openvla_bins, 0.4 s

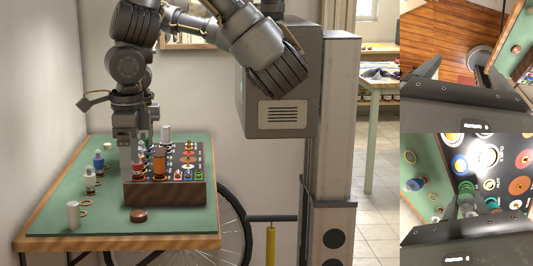R -181 27 1677, 1 96 29, 100 -1 0, 36. L -144 65 1085, 1 96 29, -1 -29 96, 110. Base. Camera 644, -2 -96 -29

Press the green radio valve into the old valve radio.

128 133 130 128 128 128 59 128 128 128 128 128 128 255 128 128 128
